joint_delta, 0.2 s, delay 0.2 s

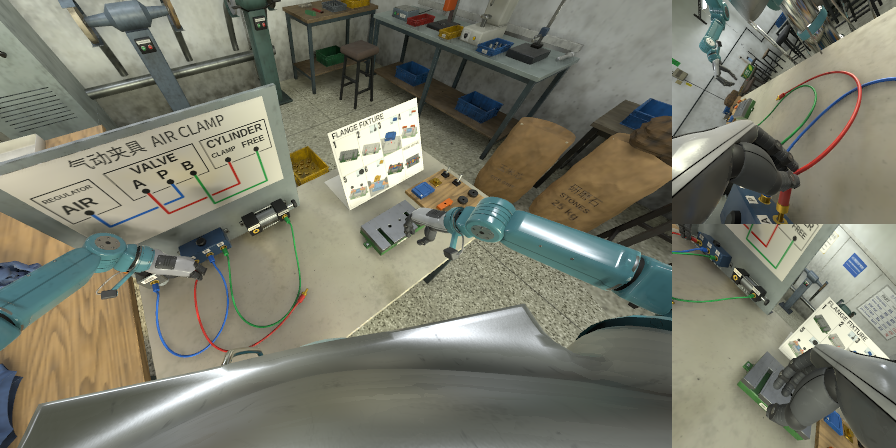R joints 4 63 -31 117 42 -44 19, 376 -297 163, 0 0 -100, 91 42 0, 20, tips 15 29 124, 24 64 125, 6 65 125. L joints 40 51 -64 60 115 -60 -118, 416 351 75, 18 -3 -98, 14 99 0, 0, tips 16 -37 126, 25 -53 126, 8 -51 127. Torso joints 490. Base. Camera 92 -13 716, 55 -10 -83, -18 -98 0

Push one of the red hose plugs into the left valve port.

R502498499499501498499499t500500500i500500500m500500500 L506476511448505513522501t501481493i498508497m498509496
